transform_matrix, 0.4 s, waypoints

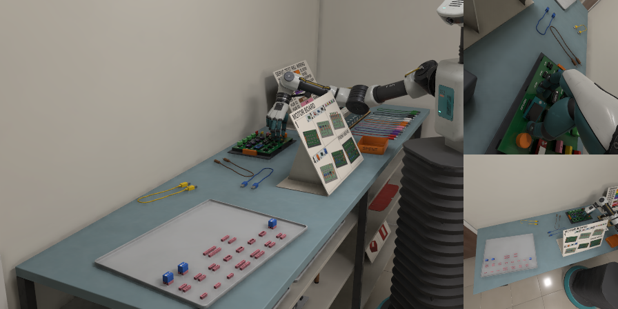R 479 -566 50, 0 -1 -100, 66 76 -1, 54, tips 15 12 124, 23 81 125, 6 81 125, -10 40 66, -22 39 59. Base. Camera 1205 1605 722, -22 -92 -31, -97 23 0
matrix: -0.755 0.655 -0.005 0.479 0.655 0.755 -0.010 -0.566 -0.003 -0.011 -1.000 0.050; gripper: 0.054; thumb: 0.015 0.012 0.124; index: 0.023 0.081 0.125; middle: 0.006 0.081 0.125; ring: -0.010 0.040 0.066; little: -0.022 0.039 0.059
base: 0.000 0.000 0.000

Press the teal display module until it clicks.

matrix: -0.756 0.655 -0.004 0.478 0.655 0.756 -0.010 -0.566 -0.004 -0.011 -1.000 0.065; index: 0.023 0.082 0.125; middle: 0.006 0.082 0.125; little: -0.021 0.039 0.060
